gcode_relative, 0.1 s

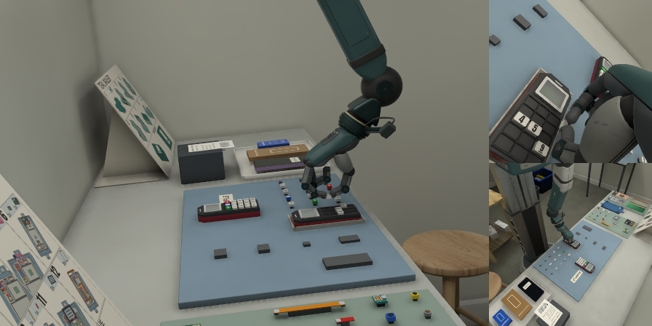R 402 27 846, 1 -2 -100, 100 6 1, 0, tips 18 34 106, 19 55 108, 6 45 63. Camera 462 1191 1249, 8 -96 -26, -99 -5 -9

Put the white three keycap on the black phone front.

G91 G1 X0.1 Y1.5 Z-2.4 A0.0 B0.0 C0.0 S0.1
